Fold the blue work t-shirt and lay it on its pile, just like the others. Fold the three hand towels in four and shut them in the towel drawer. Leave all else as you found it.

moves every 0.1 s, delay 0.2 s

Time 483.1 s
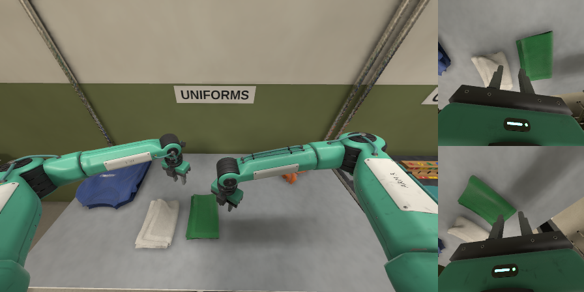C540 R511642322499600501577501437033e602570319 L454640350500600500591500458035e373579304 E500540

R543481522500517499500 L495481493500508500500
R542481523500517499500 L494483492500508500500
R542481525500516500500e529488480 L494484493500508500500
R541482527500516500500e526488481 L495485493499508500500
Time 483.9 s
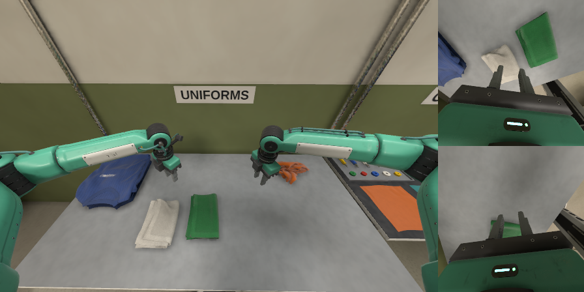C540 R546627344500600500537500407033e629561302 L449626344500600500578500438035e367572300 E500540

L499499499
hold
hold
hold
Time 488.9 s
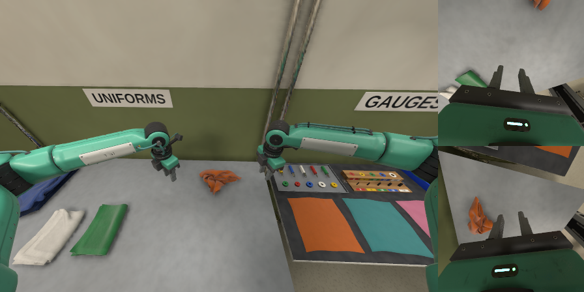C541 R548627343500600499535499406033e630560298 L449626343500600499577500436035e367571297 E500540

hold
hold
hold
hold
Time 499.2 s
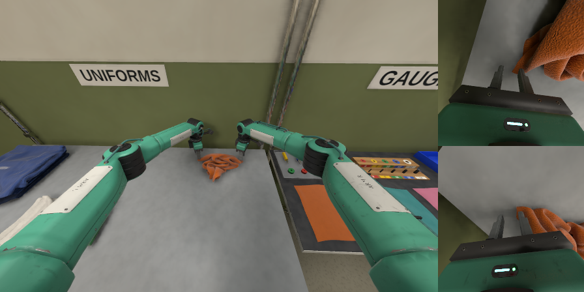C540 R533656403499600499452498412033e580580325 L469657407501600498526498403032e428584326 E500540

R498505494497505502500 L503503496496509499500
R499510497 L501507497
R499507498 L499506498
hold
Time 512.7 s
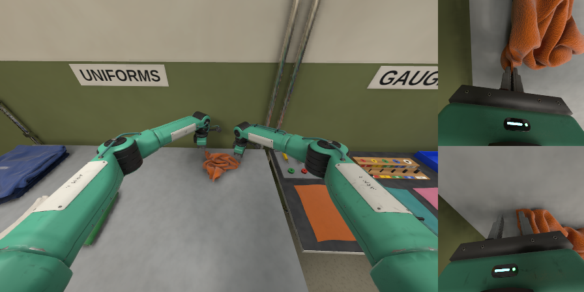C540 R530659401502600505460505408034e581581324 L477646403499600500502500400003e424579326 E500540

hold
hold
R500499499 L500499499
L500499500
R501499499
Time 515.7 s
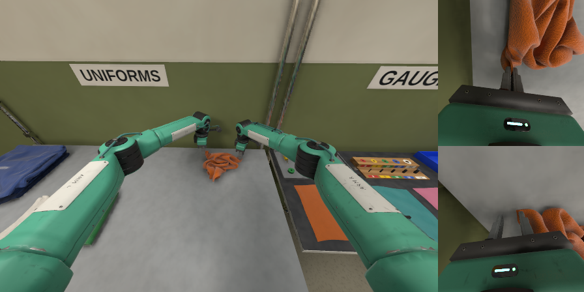C540 R534659410502600505460505408034e573582325 L477646403499600500502500400003e425579327 E500540

R503501504
hold
hold
hold
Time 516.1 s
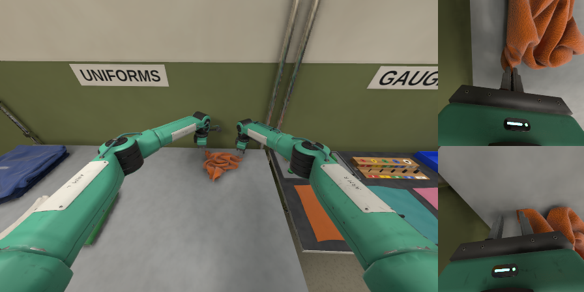C540 R535659413502600505460505408035e569583326 L477646403499600500502500400003e425579327 E500540

hold
R501495498499500500500
R501489497497500501500
R500488496497499502500
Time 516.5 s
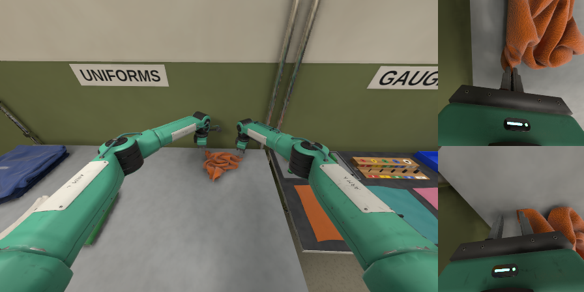C540 R535659412502600504460504408034e569582326 L477646403499600500502500400003e425579327 E500540

R498489495497499502500
R496491492496498502500
R493493489495498502500
R494496489495498502500
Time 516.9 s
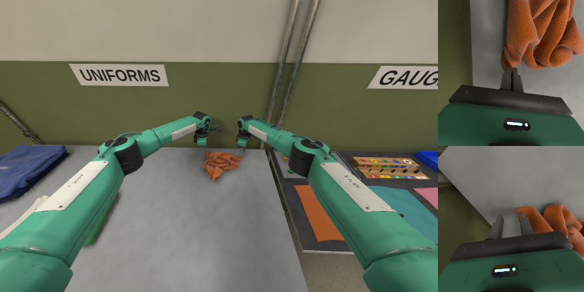C540 R534655411499600498462498408034e568581326 L477646403499600500502500400003e425579326 E500540

R496498490496498501500
R498502493498499501500
R499506495
R500511496
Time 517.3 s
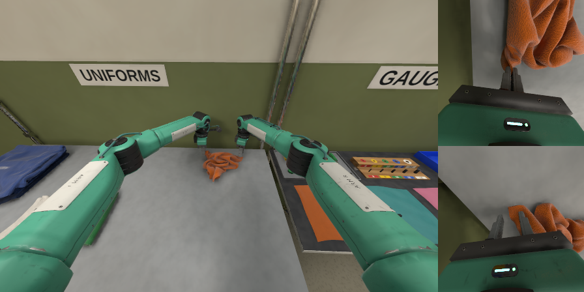C540 R532654408497600493464492407034e567581326 L477646403499600500502500400003e425579326 E500540

R501513497
R500509497
hold
hold
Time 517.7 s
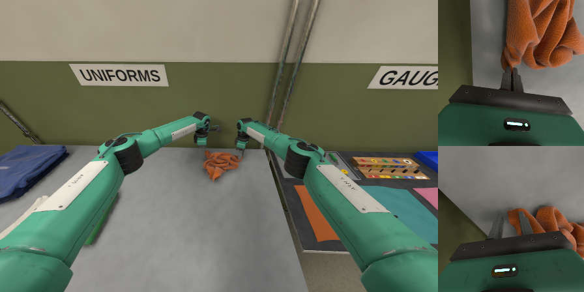C540 R532659407497600492464492407034e565584325 L477646403499600500502500400003e425579326 E500540

hold
R501499498
hold
R500500497
hold
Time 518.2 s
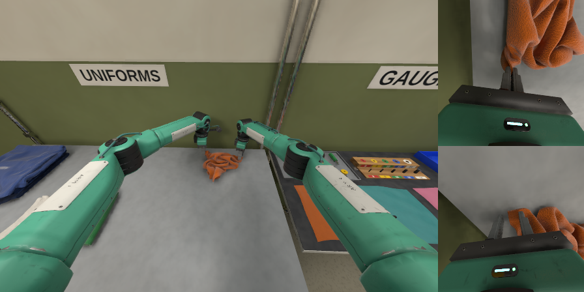C540 R532659408497600493464492407034e565584325 L477646403499600500502500400003e425579326 E500540

R500501497
hold
R500501497
R500502497
hold
R500502497499500500496
R500502496
R500502495500500500492
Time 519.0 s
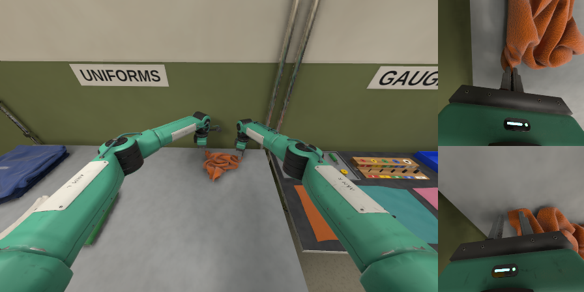C540 R532660408497600493464492407034e564584326 L477646403499600500502500400003e425579327 E500540

R499501494
R499501494500500500496
R499501494
R499501495500500500495
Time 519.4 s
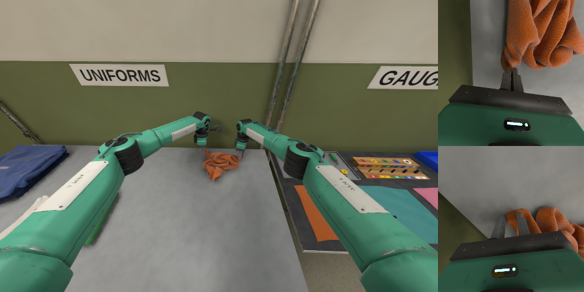C540 R532660407497600493464492407022e566584325 L477646403499600500502500400003e425579326 E500540

R499502495
R499502495500500500495
R499501494
R499502494499500500494
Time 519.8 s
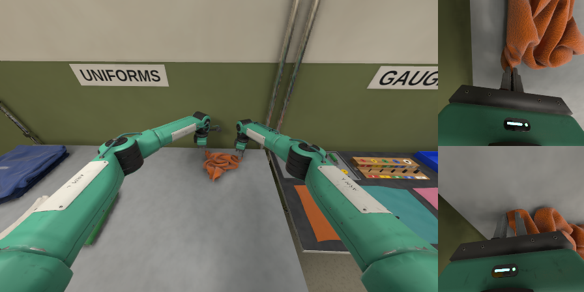C540 R532660406497600493464492407016e568584325 L477646403499600500502500400003e425579327 E500540

R499502494
R498502494500500500495
R499502495500500500495
hold
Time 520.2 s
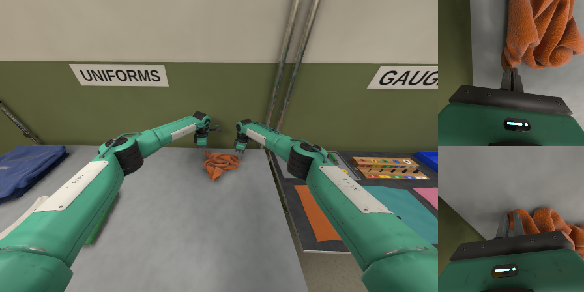C540 R532659405497600492464492407008e570584325 L477646403499600500502500400003e425579326 E500540

R498503496
R498502496
hold
hold
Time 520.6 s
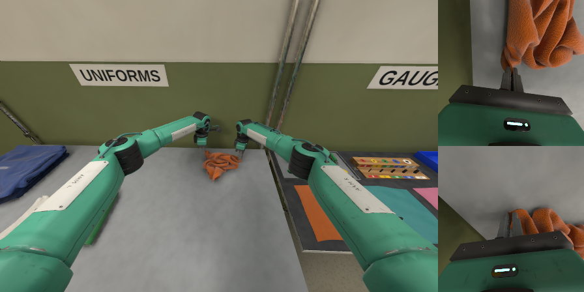C540 R532659405498600493464492407007e570584325 L477646403499600500502500400003e425579327 E500540

hold
R499503497500500501490
hold
hold
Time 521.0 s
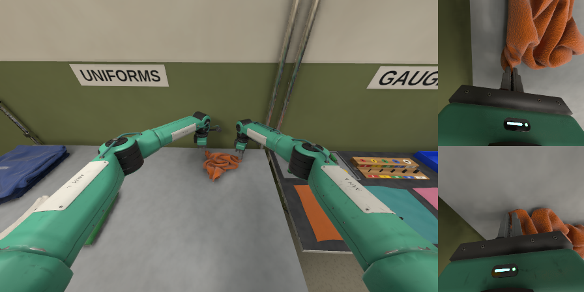C540 R531659405497600492464491407003e570584325 L477646403499600500502500400003e425579327 E500540

hold
R501490498503494499500 L498495499500501500500
R502475497505488498500 L496491499500503499500
R503466495506487499500 L496486498
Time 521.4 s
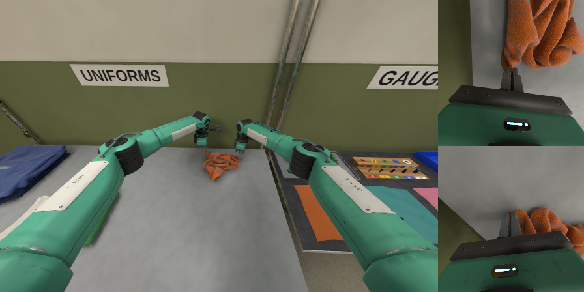C540 R532657404498600494467493406003e573583325 L477645403499600500502500400003e425579327 E500540

R502464492505488499500 L496484496501502500500
R502465491503491499500 L497480494
R501466489500494500500e511483500 L496478492
R501467487500495500500e512482500 L495476489
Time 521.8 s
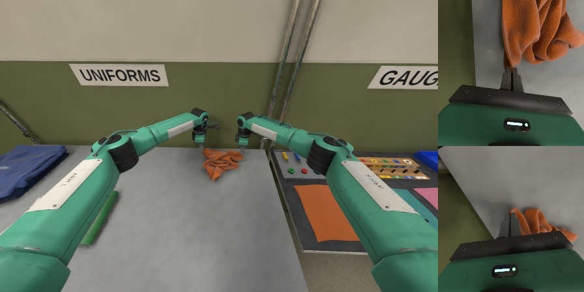C540 R533643402500600501484501401003e584576324 L476639402500600501498501400003e420576326 E500540

R501467485500495500500e514484498 L496474486
R501468482499495500500e513487497 L496471483
R501467481499496500500e513487496 L497470481
R500469480500496500500e512487497 L497471480
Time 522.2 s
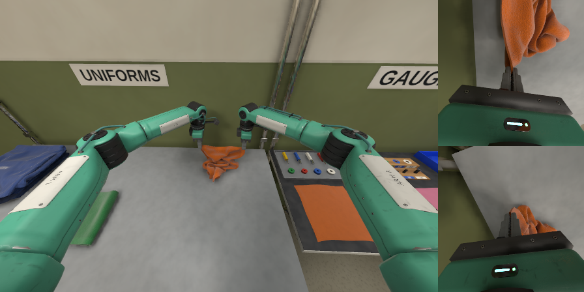C540 R533630396500600500491500400003e592569323 L474628397500600501499501400003e413571325 E500540

R500471480500495500500e514487495 L497472479
R500472480500495500500 L497473479
R500472479499497500500 L497473479
R500472478 L497474478
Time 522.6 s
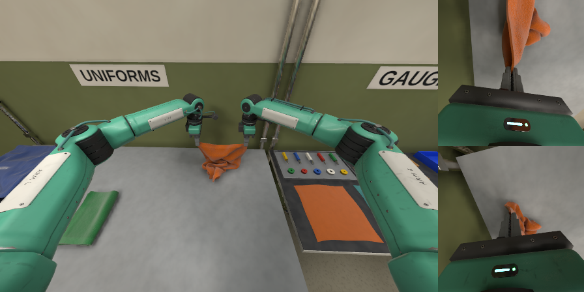C540 R533616387500600501497501400003e599562321 L473615388500600501498501400003e405565324 E500540

R500475477500499500500 L498475477
R500475476 L498475476
R500474474 L498475475
R500475473e511489494 L498475473
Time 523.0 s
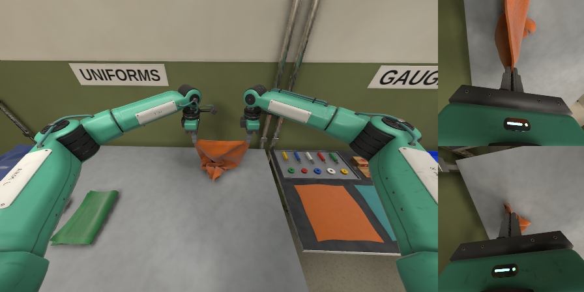C540 R533605378500600501499501400003e605557318 L472605379500600501498501400003e398561321 E500540

R499476472e510488494 L498476471
R499477471e511489493 L499477471
R499479470 L498478470
R500480470 L499480470
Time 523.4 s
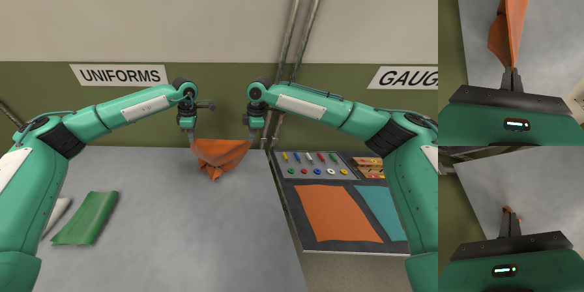C540 R533596366500600501499501400003e610552315 L471595367500600501498501400003e393557319 E500540

R500482469 L499482469e489486493
R500484470 L499484470e489480492
R499486469 L498485469e489484492
R499487469 L498487469
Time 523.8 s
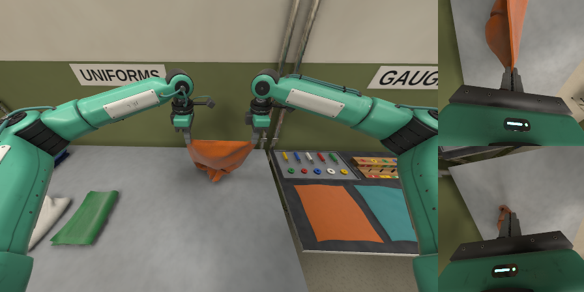C540 R533588353501600501499501400003e615549312 L470587354500600501498501400003e387550315 E500540

R500488469 L499488469
R500489468 L499489468
R499489467 L499489468
R499490467e507493494 L499490467
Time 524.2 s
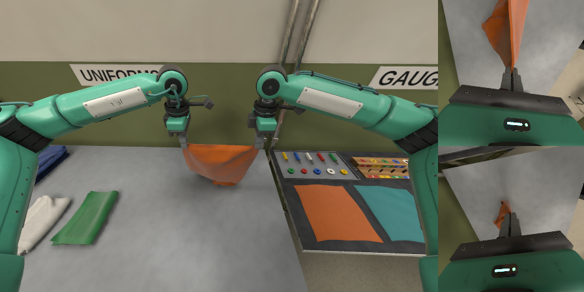C540 R533584340501600501499501400003e619547309 L470583341500600501498501400003e383547313 E500540

R499490466e506492494 L499490466
R499491466e506495495 L499491465
R500492465e506495495 L499492465
R500493464e505493495 L499493465
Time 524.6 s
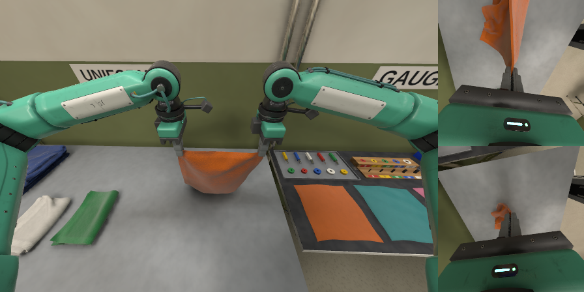C540 R533580326501600501498501400003e621543307 L469579327500600501498501400003e380545310 E500540

R499494464 L499494464499500499500
R499495464 L499496464
R499496466499500501500 L499497466500500500500
R500498478 L500498478
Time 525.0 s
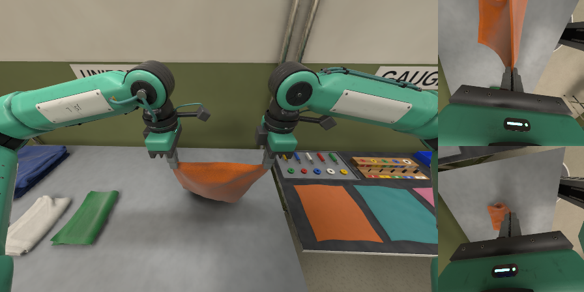C540 R533578311501600501499501400003e623541305 L469577312501600500498500400003e378543308 E500540

hold
R500500499
hold
hold
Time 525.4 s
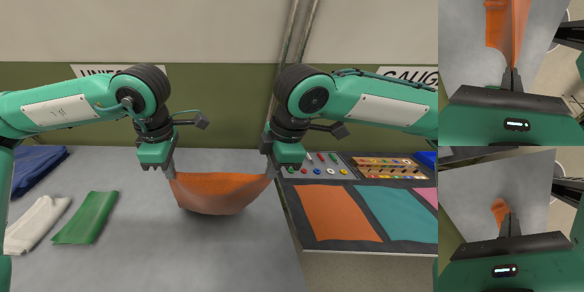C540 R533578306500600500498500400003e624540304 L468577307500600500498500400003e378542308 E500540

hold
R499499497 L500499498
L500499498e500498499
Le500498499
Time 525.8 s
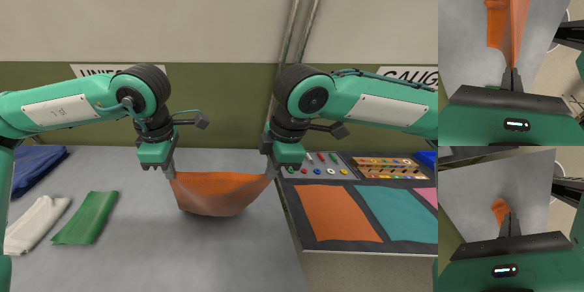C540 R533578306500600500498500400003e623540304 L468577307500600500498500400003e378542308 E500540

hold
hold
hold
hold
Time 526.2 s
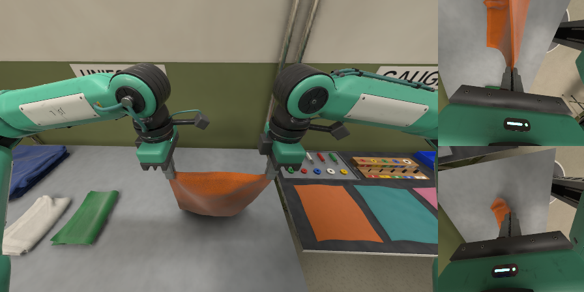C540 R532578306500600500498500400003e623540304 L469576307500600500498500400003e378541308 E500540

R500498499 L500498499
R500494499e500494500 L500494499e500495500
R500487499e500487500 L500487499e500488500
R500480498e499481501 L500481498e500482500
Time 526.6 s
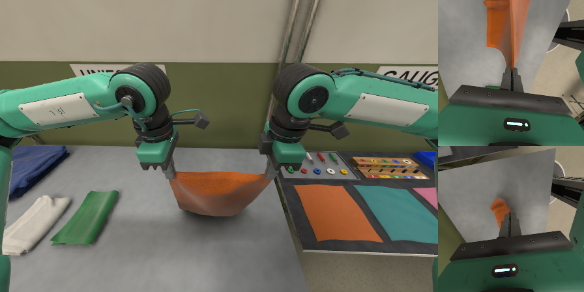C540 R533577306500600500498500400003e623540304 L469576307500600500498500400003e378540308 E500540

R500475498e499478501 L500475498e500478500
R500471499e499475500 L500471499e501476500
R500474499e499477500 L500474499e501478500
R500478499e499480501 L500478499e500480500
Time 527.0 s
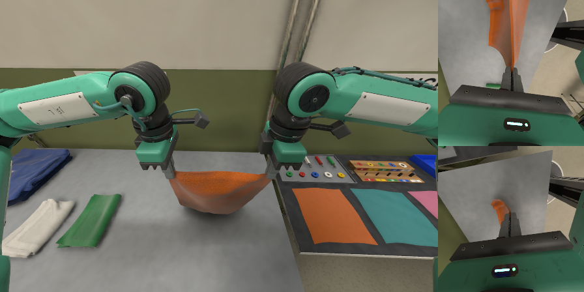C540 R533576306500600500498500400003e623539304 L469575307500600500498500400003e378540308 E500540

R500479499e499480501 L500479499e500480500
R500478499e499480501 L500478499e500480500
R500478498e499480501 L500478498e500480500
R500478498e499480501 L500478498e500480500
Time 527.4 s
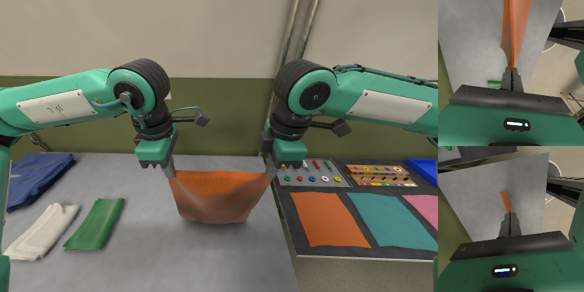C540 R533576306500600500498500400003e623539304 L469575307500600500498500400003e378540307 E500540

R500479499e500480501 L500479499e500480500
R500483499e500481501 L500482499e500482501
R500489499e500488501 L500489499e499488500
hold
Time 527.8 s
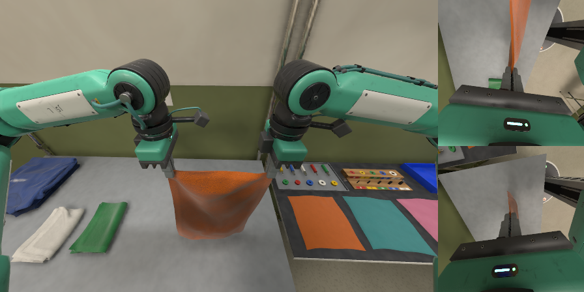C540 R532577306500600500498500400003e623539304 L469576307500600500498500400003e378540308 E500540

R500499498500499500500
hold
hold
hold
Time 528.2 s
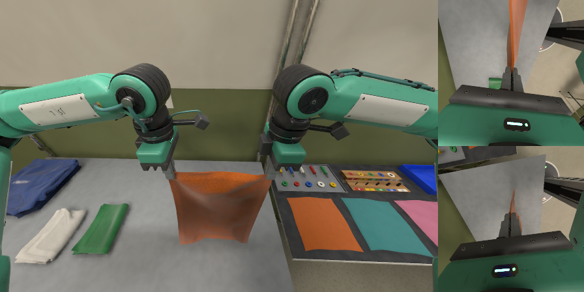C540 R533578305500600500499500400003e623540304 L469577307500600500498500400003e378540307 E500540

L500499498
R500499499
hold
hold
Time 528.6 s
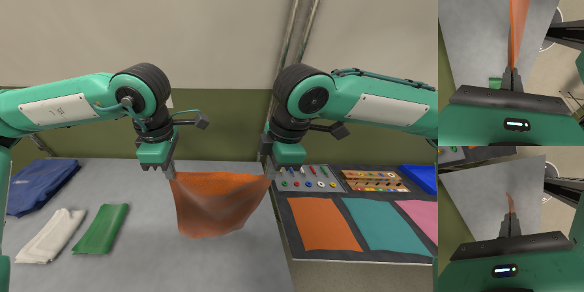C540 R533578305500600500499500400003e623540304 L469577307500600500498500400003e378540308 E500540

hold
hold
hold
hold
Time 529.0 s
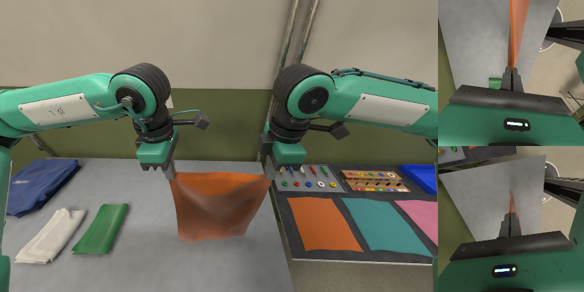C540 R533578305500600500499500400003e623540304 L469577307500600500498500400003e378540307 E500540

hold
hold
hold
hold
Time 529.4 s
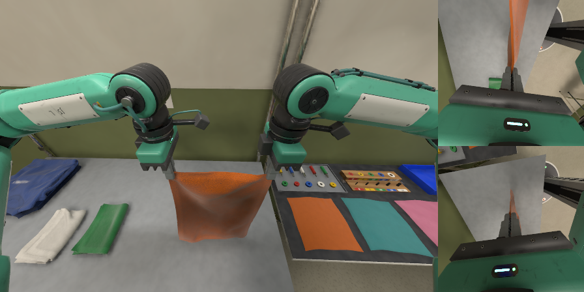C540 R533578305500600500499500400003e623540304 L469577307500600500498500400003e378540307 E500540

hold
hold
hold
hold
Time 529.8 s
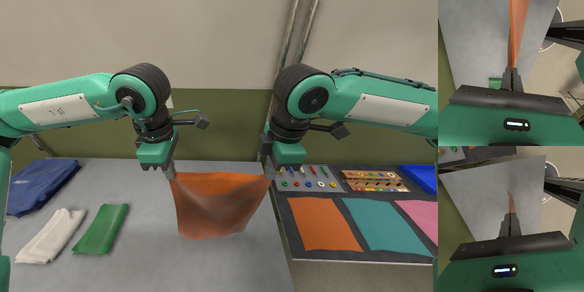C540 R533578305500600500499500400003e623540304 L469577307500600500498500400003e378540307 E500540

hold
hold
hold
hold
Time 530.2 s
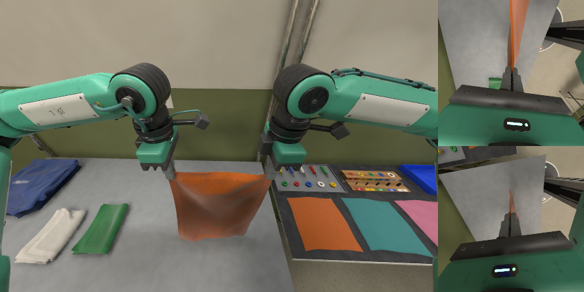C540 R533578305500600500499500400003e623540304 L469576307500600500498500400003e378540307 E500540

hold
hold
hold
B499505500
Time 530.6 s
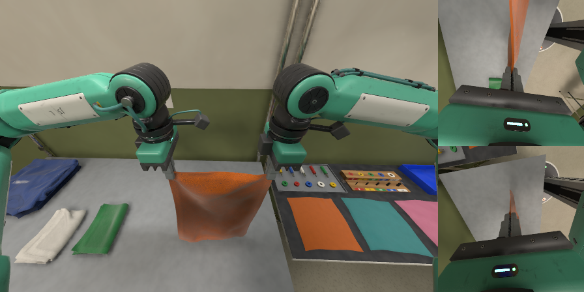C540 R533578305500600500499500400003e623540304 L469576307500600500498500400003e378540307 E500540

B497515500
B494527499
B492538499
B490548500
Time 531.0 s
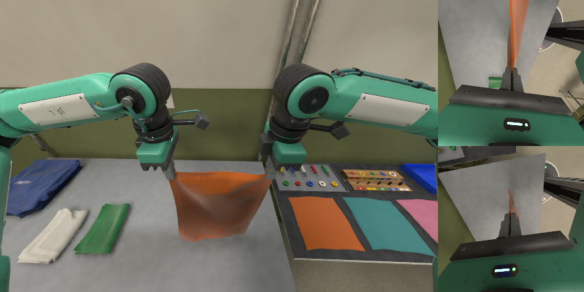C540 R532578305499600500499500400003e621540304 L468576306499600500498500400003e375540307 E500540

B488556500
B487560499
B486563499
B486563499
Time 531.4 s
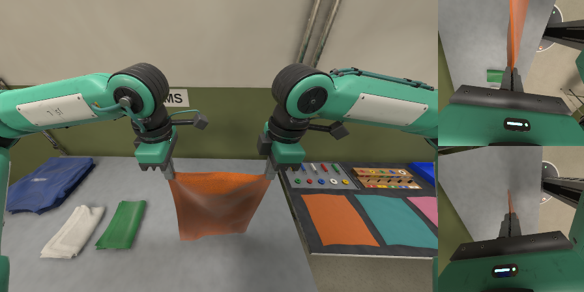C540 R532577305500600500499500400003e623540304 L468577306500600500498500400003e378540307 E500540

B487562499
B488558499
B489552499
B490544500
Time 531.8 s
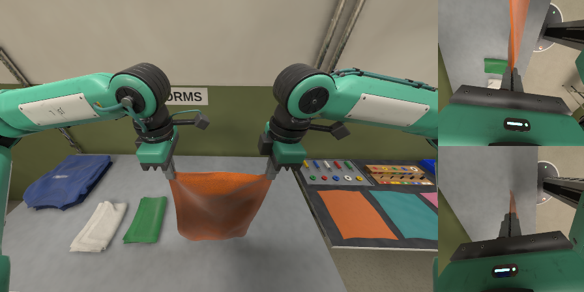C540 R533577306500600500499500400003e624540304 L469576307500600500498500400003e378540308 E500540

B492534500
B495523500
B498511499
hold
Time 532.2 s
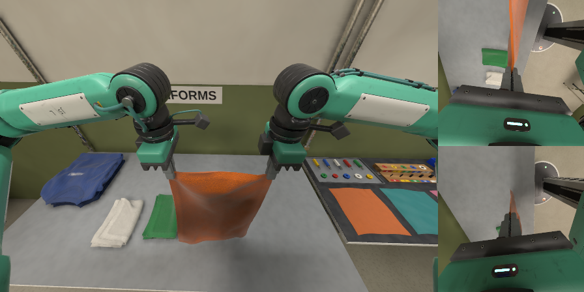C540 R533577306500600500499500400003e625540304 L469577307501600500498500400003e380540308 E500540

hold
hold
hold
hold
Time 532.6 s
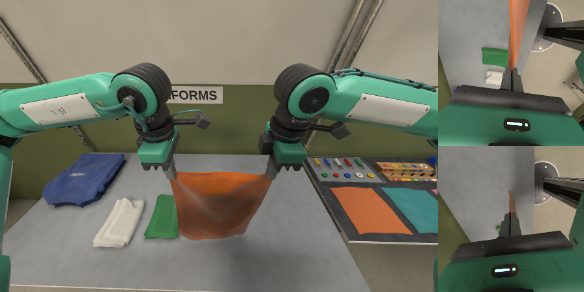C540 R532578306500600500499500400003e623540304 L468576307500600500498500400003e377540307 E500540

hold
hold
hold
hold
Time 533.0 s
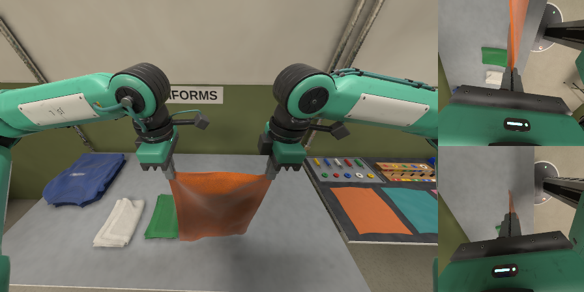C540 R533577305500600500499500400003e624540304 L469576307500600500498500400003e378540308 E500540

hold
hold
hold
hold
